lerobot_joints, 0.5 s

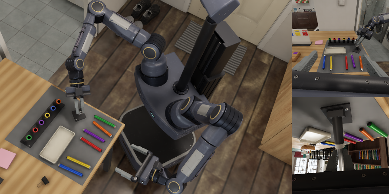R joints 49 63 70 102 -40 34 -58, 525 -66 890, 25 80 -55, -97 23 -11, 13. L joints 35 15 -2 106 65 76 44, 462 272 1028, 52 -83 -21, -86 -51 -10, 110. Torso joints 446. Camera 719 561 2201, -34 -37 -86, -87 48 14
{"right_j1.pos": 49.5, "right_j2.pos": 63.3, "right_j3.pos": 70.0, "right_j4.pos": 101.9, "right_j5.pos": -40.1, "right_j6.pos": 34.1, "right_j7.pos": -57.7, "right_grip.pos": 11, "left_j1.pos": 34.8, "left_j2.pos": 15.3, "left_j3.pos": -2.2, "left_j4.pos": 106.2, "left_j5.pos": 64.9, "left_j6.pos": 76.2, "left_j7.pos": 43.7, "left_grip.pos": 100, "t1.pos": 445.9}

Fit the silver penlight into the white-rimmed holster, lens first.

{"right_j1.pos": 49.6, "right_j2.pos": 63.4, "right_j3.pos": 70.0, "right_j4.pos": 101.8, "right_j5.pos": -40.2, "right_j6.pos": 34.2, "right_j7.pos": -57.9, "right_grip.pos": 36, "left_j1.pos": 34.8, "left_j2.pos": 15.3, "left_j3.pos": -2.2, "left_j4.pos": 106.2, "left_j5.pos": 64.9, "left_j6.pos": 76.2, "left_j7.pos": 43.7, "left_grip.pos": 100, "t1.pos": 445.8}
